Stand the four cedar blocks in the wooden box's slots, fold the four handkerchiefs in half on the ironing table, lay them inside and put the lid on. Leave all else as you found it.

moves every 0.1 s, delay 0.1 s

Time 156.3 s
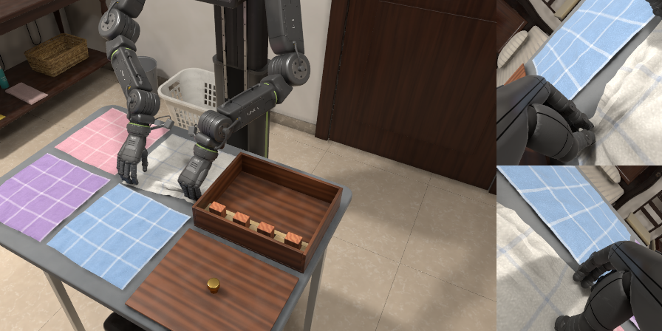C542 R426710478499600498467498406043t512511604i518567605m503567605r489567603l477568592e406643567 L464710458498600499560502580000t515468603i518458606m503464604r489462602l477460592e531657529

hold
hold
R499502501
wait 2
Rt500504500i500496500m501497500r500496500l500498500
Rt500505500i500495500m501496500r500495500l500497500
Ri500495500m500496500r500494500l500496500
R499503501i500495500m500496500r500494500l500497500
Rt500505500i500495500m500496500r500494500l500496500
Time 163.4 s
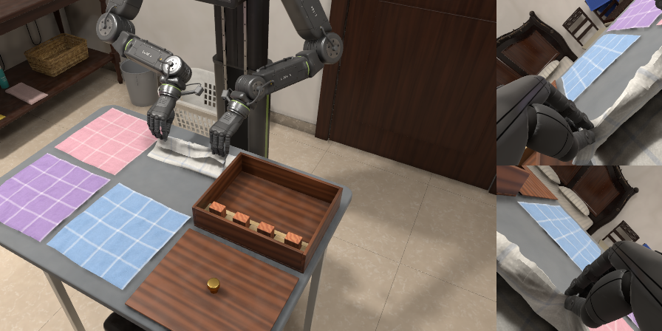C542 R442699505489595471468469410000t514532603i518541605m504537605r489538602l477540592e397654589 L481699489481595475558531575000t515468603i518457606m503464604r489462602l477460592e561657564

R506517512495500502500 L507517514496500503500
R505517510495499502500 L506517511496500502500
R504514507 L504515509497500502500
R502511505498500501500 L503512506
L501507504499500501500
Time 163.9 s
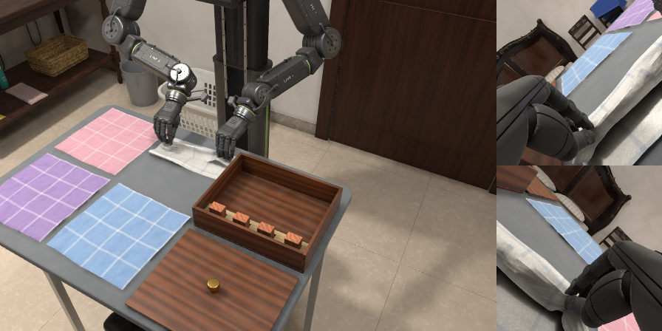C542 R444706509487593465469463412000t513532603i518541605m504537605r489538602l477540592e399657593 L483706493478593470556537574000t515468603i518457606m503464604r489462602l477460592e560657573

R500502502499500500500
R500500502 L500500501
hold
hold
hold
hold
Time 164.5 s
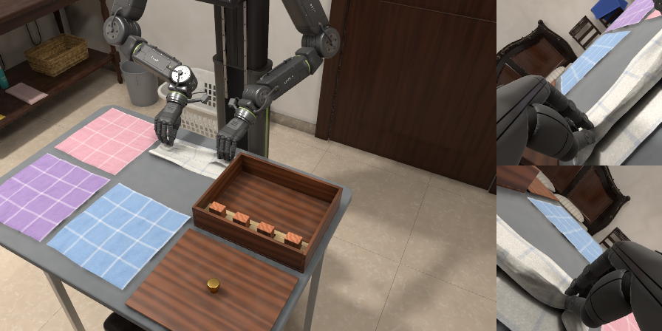C542 R444707509488593465469462412000t513532603i518541605m504537605r489538602l477540592e400657594 L483707493477593470556537574000t515468603i518457606m503464604r489462602l477460592e560657573

hold
R500500500 L500500500
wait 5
R499496500 L499495500
R498492499 L498491498
R497486497501501499500e494495494 L496486495
R497482496502501499500 L495482493501500499500
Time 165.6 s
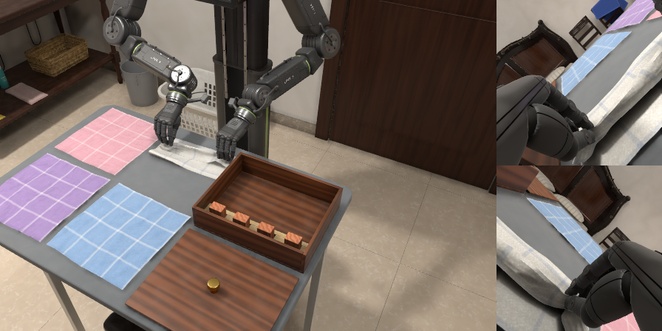C542 R443705509488593465469463412000t513532603i518541605m504537605r489538602l477540592e399657593 L483705493477593470556537574000t515468603i518457606m503464604r489462602l477460592e560657572

R496477494 L494476491502501498500
R495473493502500499500 L494472490502501498500
R494469492503501499500e495495495 L493468489502501499500
R493468491503501499500e495494493 L492467488502501499500
R492468490503501499500e495492490 L491467486502501499500
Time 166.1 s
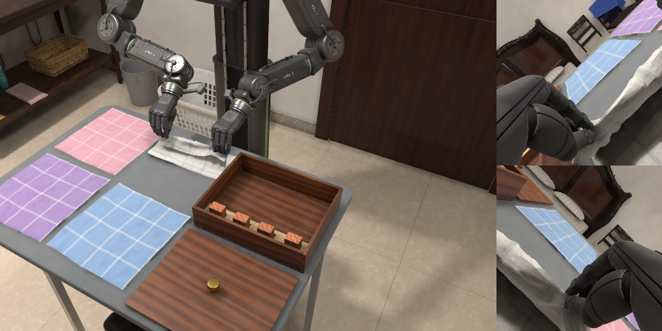C542 R441694505489594469468467411000t514532603i518541605m504537605r489538602l477540592e396654590 L480694488479594473558534574000t515468603i518457606m503464604r489462602l477460592e562656562

R491470488 L490468484502501498500
R491471485 L489470483
R490472484501500500500 L488471482501500499500
R489472482501500499500 L488472480501500499500
R489474482502500499500 L488472479
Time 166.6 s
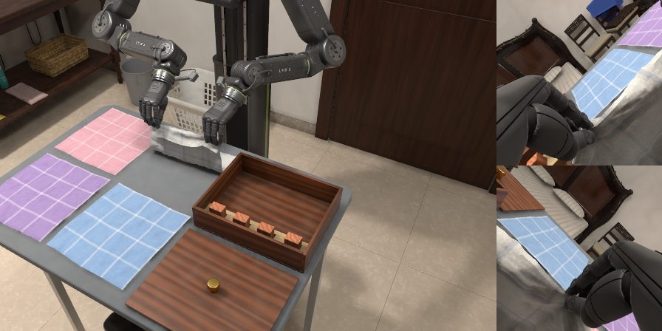C542 R437679498490595472467470411000t514532603i518541605m504537605r489538602l477540592e393650584 L475679479481595476559530575000t515468603i518457606m503464604r489462602l477460592e559655548

R489474481 L487472479
R489474481e495485483 L487473479501500500500
R488475481501500500500 L487473479
R488476480 L487474478501500499500
R487478479 L486476477
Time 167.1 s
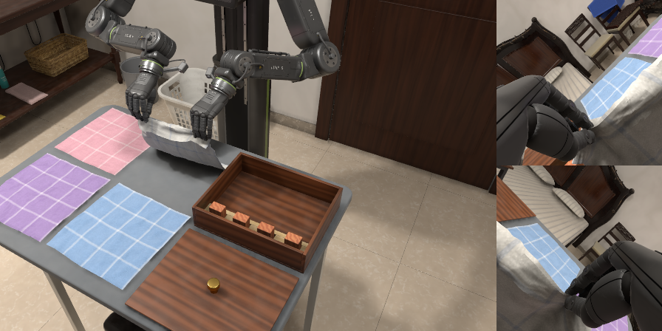C542 R432669490490596474467472410000t514532603i518541605m504537605r489538602l477540592e392643577 L470668470482596478559529575000t515468603i518457606m503464604r489462602l477460592e551654535

R487480478500500499500 L486478476
R486484479501500499500 L486482477501500500500
R487486480 L487485479
R489489483 L488488481
R491491485500500500500 L490490484500500499500
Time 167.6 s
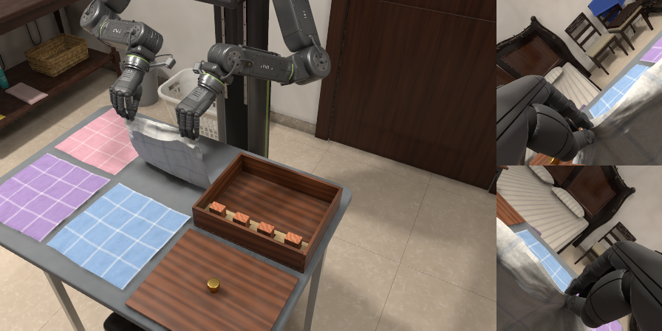C542 R426662479491597475466474410000t514532603i518541605m504537605r489538602l477540592e392638571 L463660458483596479560527576000t515468603i518457606m503464604r489462602l477460592e542651524

R493493489 L492492488
R495495493 L494494492
R497496497 L497496496
hold
hold
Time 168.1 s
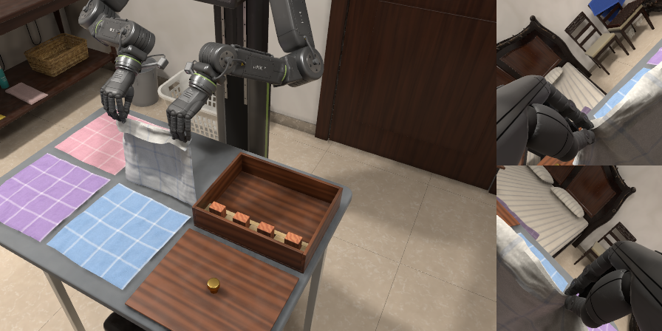C542 R424660475491597476466474409000t514532603i518541605m504537605r489538602l477540592e392636569 L461658454484596479560526576000t515468603i518457606m503464604r489462602l477460592e539650521

R500499501
hold
hold
hold
hold
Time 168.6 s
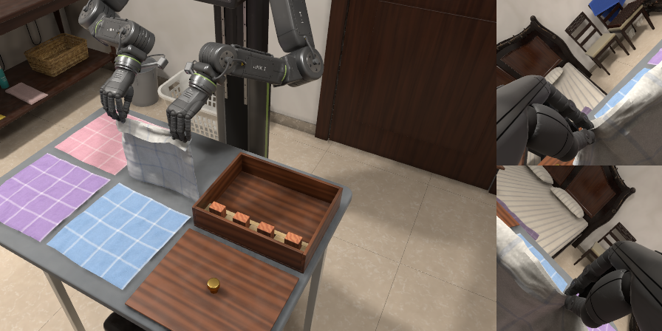C542 R424660475491597476466474409000t514532603i518541605m504537605r489538602l477540592e392636569 L461657454484596479560526576000t515468603i518457606m503464604r489462602l477460592e539650521

L500499503
hold
hold
hold
hold
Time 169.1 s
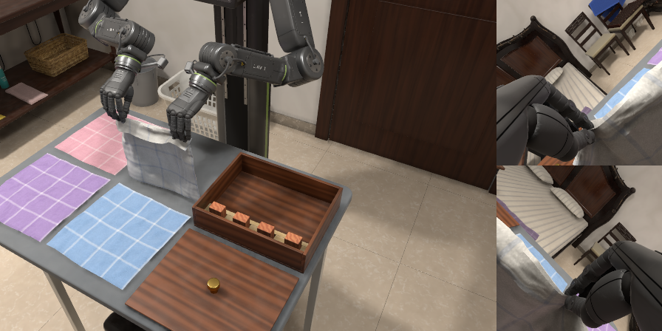C542 R424660475491597476466474410000t514532603i518541605m504537605r489538602l477540592e392636569 L461657454484596479560527576000t515468603i518457606m503464604r489462602l477460592e539650521

hold
hold
hold
hold
hold
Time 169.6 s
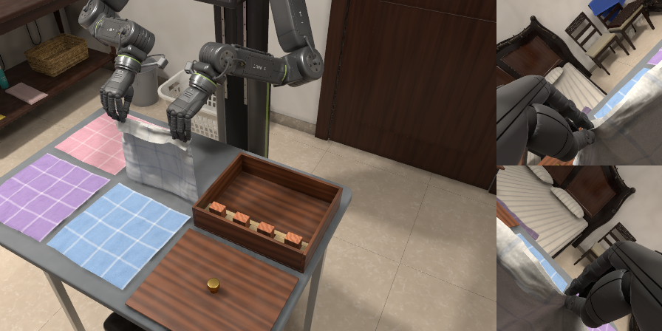C542 R424660475491597476466474410000t514532603i518541605m504537605r489538602l477540592e392636569 L461657454484596479560527576000t515468603i518457606m503464604r489462602l477460592e539650521

hold
hold
hold
hold
hold
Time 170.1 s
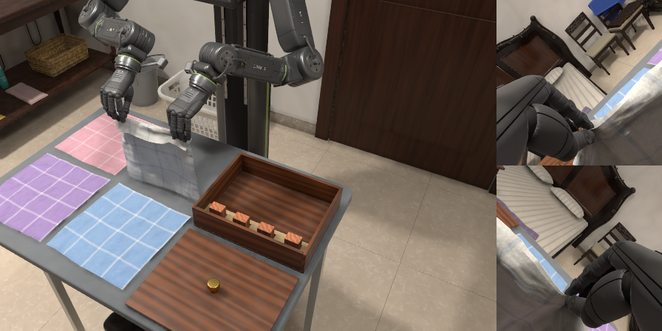C542 R424660475491597476466474410000t514532603i518541605m504537605r489538602l477540592e392636569 L461657454484596479560527576000t515468603i518457606m503464604r489462602l477460592e539650521

hold
hold
R501501504e498498499 L500501503
R502502506 L501502505
R503503509 L503504508
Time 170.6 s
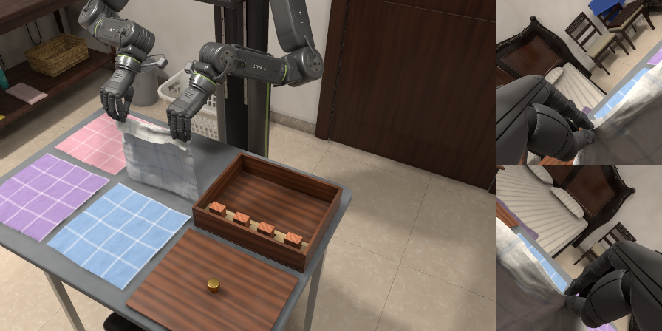C542 R424660475491597476466474410000t514532603i518541605m504537605r489538602l477540592e392636569 L461658454484596479560526576000t515468603i518457606m503464604r489462602l477460592e539650521

R504505511 L505506510
R505508513501500500500 L506508512501500500500
R507509514 L507511514501500499500
R508512516 L507513516501500499500
R508515517501500499500 L508515517501500499500
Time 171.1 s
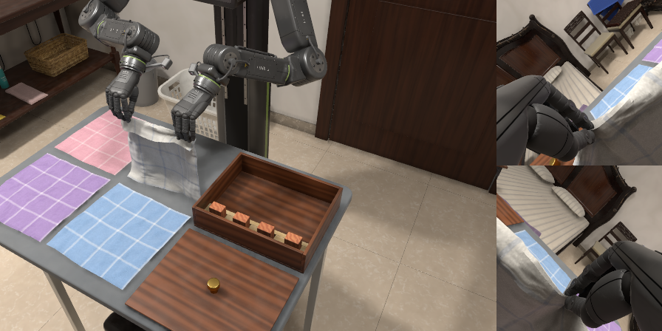C542 R427664480491597476466475409000t514532603i518541605m504537605r489538602l477540592e392639572 L464662460484597480560525576000t515468603i518457606m503464604r489462602l477460592e543652525

R508517518502500499500 L509517518502500499500
R509517518 L509517518
R510517518502500499500 L509518518502500498500
R509518518 L509517518
R509518518502500499500 L509517518
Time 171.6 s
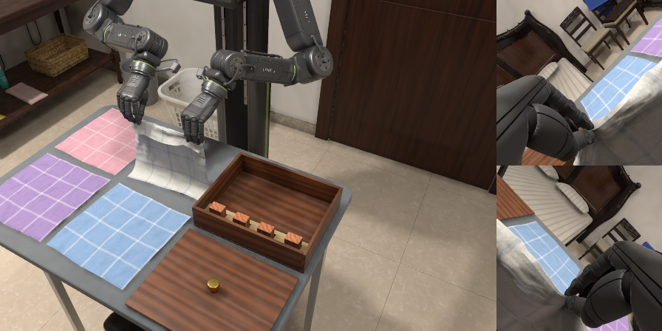C542 R431671487492597478466477409000t514532603i518541605m504537605r489538602l477540592e393644576 L468670466486597482560523576000t515468603i518457606m503464604r489462602l477460592e549654532

R509518518e501507508 L510518518502500499500
R509517518502500500500 L509518519502500499500
R509517518502500499500 L509518519502500498500
R509517518502500499500 L509517518502500498500
R509517518502500499500 L510517518
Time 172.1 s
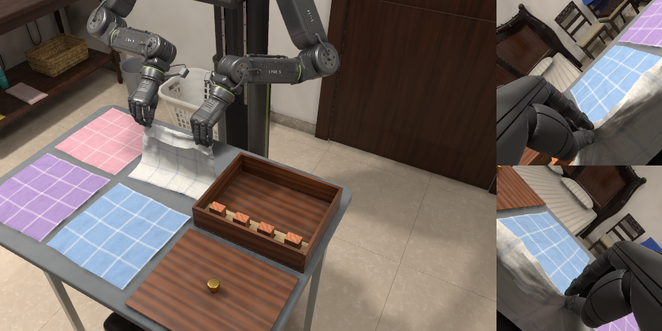C542 R435679495493598481466480408000t514533603i518541605m504537605r489538602l477540592e393648581 L472678474488598485561520577000t515468603i518457606m503464604r489462602l477460592e554655540

R509517518502500499500 L510517518502500499500
R510517518502500499500 L510517519502500498500
R510517518502500499500 L509517519502500498500
R509517518502500499500 L509517518502500498500
R508517518502500500500 L508517517
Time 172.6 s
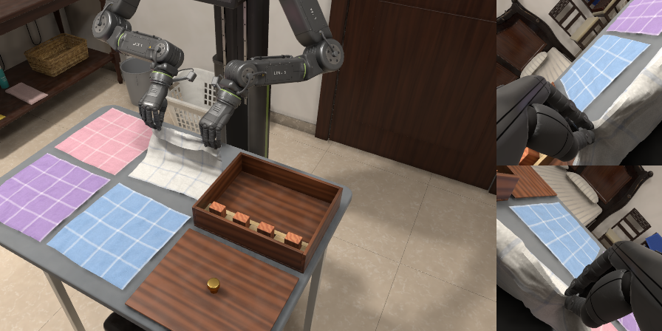C542 R439687503495599484466483408000t514533603i518541605m504537605r489538602l477540592e395652586 L477686482490599488561516578000t515468603i518457606m503464604r489462602l477460592e559655547

R508517516503500500500 L507517514502500499500
R504517508503500499500e503502502 L502517506502500498500
R499517499 L497517497502500498500
R494514490502500499500 L493515489502500498500
R491512487502500499500 L491512485
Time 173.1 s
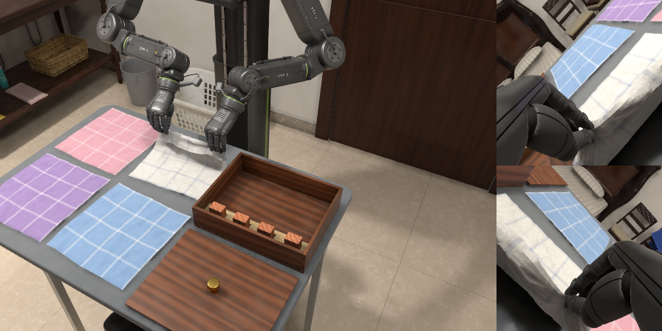C542 R441696506495599488465487407000t514533603i518541605m504537605r489538602l477540592e397653587 L478695484493599491561512578000t515468603i518457606m503464604r489462602l477460592e558656548

R491509486502500499500 L491509485501500499500
R492507487502500499500t504530483 L492507487501500499500
R493505489 L493505489501500499500
R494504491 L494504491501500499500
R495503493501500500500 L495503493
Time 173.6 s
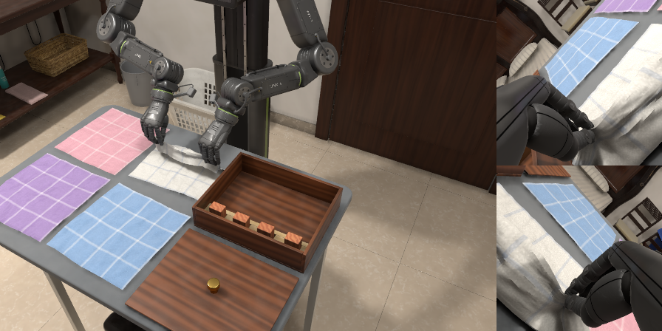C542 R438699500497600491465491407000t514533603i518541605m504537605r489538602l477540592e398652584 L474699478494600493562509578000t515468603i518457606m503464604r489462602l477460592e552657543

R496503495i497480489 L496502495
hold
R499500500
hold
hold
R498500499 L499500499
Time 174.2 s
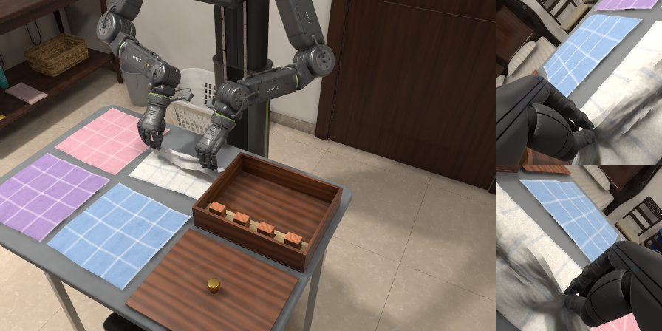C542 R437700498497600492465492407000t514533603i518541605m504538605r489538602l477540592e398651583 L473699476495600493562509578000t515468603i518457606m503464604r489462602l477460592e551657542

R497501495500500499500 L497501496501500499500
R494501491 L495503492
R493502488501500499500 L493504490501500499500
R491502486 L492504488501500499500
R491502485501500499500e502492487 L492504488
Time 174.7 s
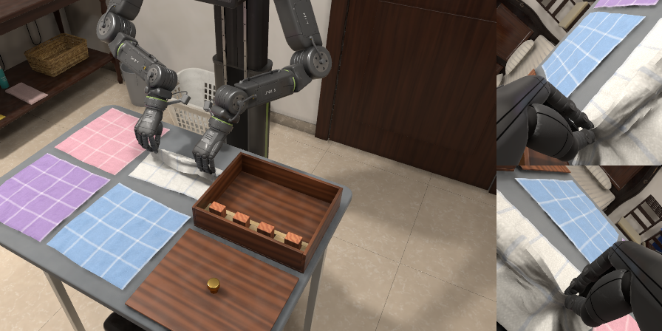C542 R434702494498600493465493407000t514533603i518541605m504538605r489538602l477540592e399650580 L471701472496600495562507578000t515468603i518457606m503464604r489462602l477460592e547658539

R491503485501500499500 L492504488501500499500
R491504485 L492505488501500499500
R491506486502500500500 L493507489502500499500
R492508488502500499500 L494510490502500499500
R494510491502500499500 L496511493501500499500
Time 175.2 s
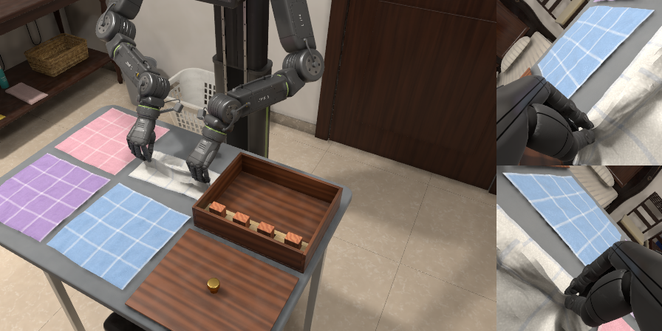C542 R430704486499600496465496406000t514533603i518541605m504538605r489538602l477540592e401647575 L468705467498600497562504578000t515467603i518457606m503464604r489462602l477460592e541657534

R496511494 L497511496501500499500
R498510498501500500500 L499509500
R499508501 L499507501
R500505502 L500504502
hold
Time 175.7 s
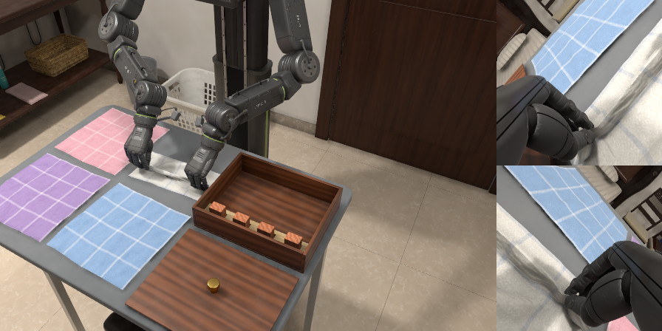C542 R429708485499600498465498406000t514533603i518541605m504538605r489538602l477540592e403647574 L467709466498600498562502578000t515467603i518457606m503464604r489462602l477460592e539658533

hold
hold
R500499501
R500499501
hold
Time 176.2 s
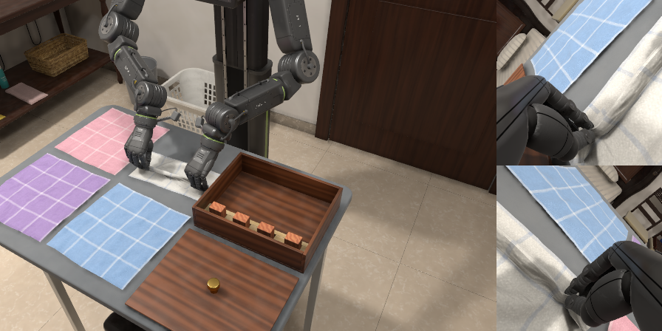C542 R429708485499600498465498406000t514533603i518541605m504538605r489538602l477540592e403647574 L467709466498600498562502578000t515467603i518457606m503464604r489462602l477460592e539658534

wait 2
Rt502522489i498487494m500496497r499505501l498504501 Lt502476488i497517492m501502498r499495501l499496501
Rt500502499i499507501m499514502r498518502l497514502 Lt499497498i499498499m499487501r499484501l497486502
Rt499483502i500520500m500527502r499525500l499523501 Lt498517502i500482500m499472503r499474501l499477501
Rt500478502i500522499m501524500r500520499l502522499 Lt498522502i500479500m500477501r500481500l502478499
Rt500479502i500518499r502511498 Li499482499m501487499r502491499
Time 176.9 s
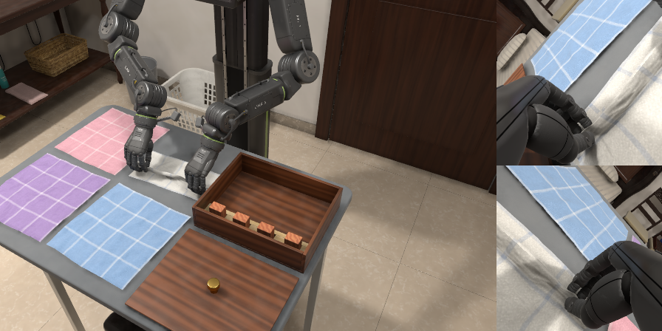C542 R429709485499600498465498406031t513518604i517561605m503562606r488563603l476564593e403647574 L467709466498600498562502578031t513483605i519440606m503439606r488438603l476436593e539658534

Rt500491501i500508500m501506499r502505499l502507499 Lt500509500i499491499m501493499r501494499
Rt500497500r501503500 Lt500502500r501496499l500498499
hold
Ll500499500
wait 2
R501494503 L500493502
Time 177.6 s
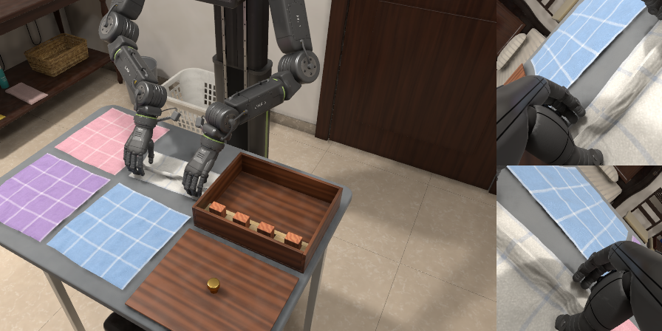C542 R429708485499600498465498406041t513513604i518566606m504566605r490566602l477568592e403647574 L467709466498600498562502578041t513487605i518434605m504434606r490434602l477432592e539658534

R502488505 L500486503500500499500
R503481507 L501480503
R503478507 L501477504
R503479507 L501478504
R503482506 L501481503
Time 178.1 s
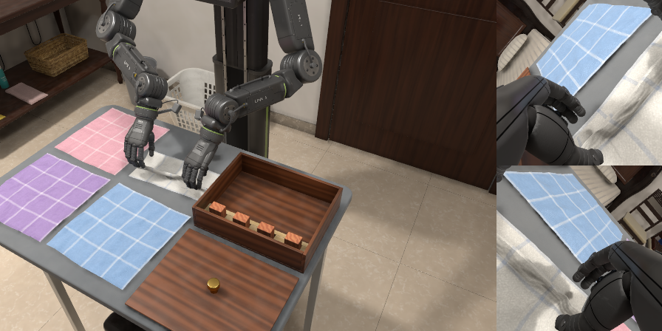C542 R431701487499600498465497406041t513512604i518566606m504566605r490566602l477568592e400647575 L468701467499600498562502578041t513487605i518434605m504434606r490434602l477432592e541657533

R502489505 L501488502
hold
R500498501 L500498501500501500500
hold
hold
